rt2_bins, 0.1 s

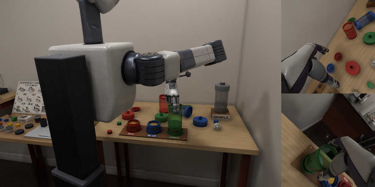R 446 -179 980, 0 0 -100, -90 -45 0, 96, tips 15 -9 123, 23 104 125, 6 104 125, -10 40 66, -21 39 60. L 507 222 1094, 3 -1 -100, -96 26 -3, 96, tips 15 10 124, 24 -103 125, 6 -104 125, -10 -40 66, -21 -39 59. Base. Camera -520 -517 1391, 83 47 -30, 48 -87 -5

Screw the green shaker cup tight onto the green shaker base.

0 128 128 128 128 128 128 17 128 135 129 128 125 128 128 124 128 128 128 128 128 128 128 128 128 128 128 128 128 0 128 128 128 128 128 128 128 128 128 128 128 128 128 128 128 128 128 128
